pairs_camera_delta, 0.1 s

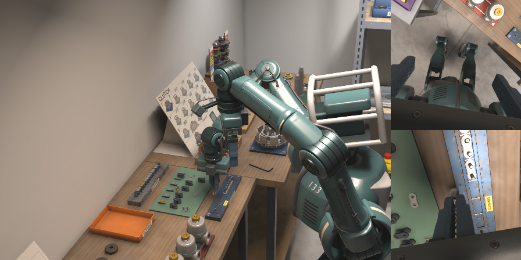R 71 206 1864, 6 87 49, 94 12 -33, 4. L 94 52 1347, 6 87 48, -4 -48 88, 110. Base. Camera 1140, -6 -87 -48

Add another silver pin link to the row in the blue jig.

R: position x=+1 y=+0 z=+0 rotation rx=+0.1 ry=-0.2 rz=-0.2 grip=-4 | L: position x=+0 y=+0 z=+0 | base forward=+0 left=+0 turn_left=+0.0
